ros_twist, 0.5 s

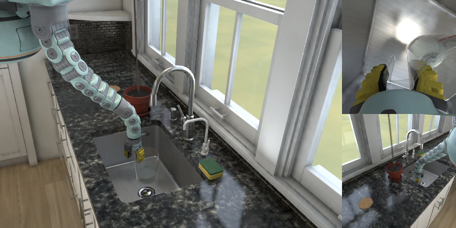R 496 162 122, -2 2 -100, 98 -22 -2, 48. Camera 1072 -987 1074, -28 83 -48, 94 34 4

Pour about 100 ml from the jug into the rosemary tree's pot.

twist: {linear: {x: 0.000, y: 0.001, z: 0.099}, angular: {x: -0.01, y: 0.00, z: 0.00}}
gripper: {position: 0.038}
